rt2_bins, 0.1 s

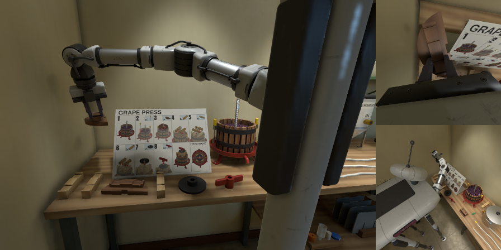R 735 482 263, 33 -7 -94, 19 -97 14, 28. Base. Camera -17 314 407, 93 -26 -26, -27 -96 1

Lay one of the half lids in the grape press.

0 124 115 142 128 128 140 255 128 128 128
